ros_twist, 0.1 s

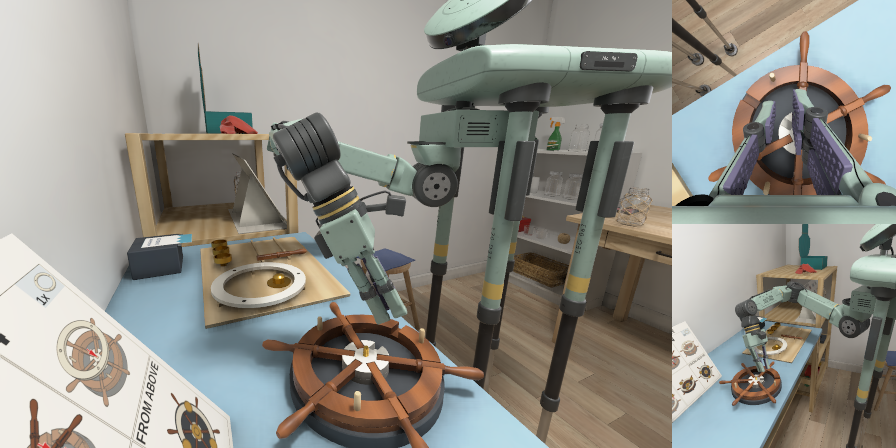R 451 387 913, -44 14 -89, 28 96 1, 18. Base. Camera 577 770 1144, -13 -95 -28, -99 13 0

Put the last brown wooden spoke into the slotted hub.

twist: {linear: {x: 0.119, y: -0.248, z: 0.021}, angular: {x: 0.01, y: -0.02, z: 0.32}}
gripper: {position: 0.018}
cmd_vel: {linear: {x: 0.000, y: 0.000}, angular: {z: 0.00}}
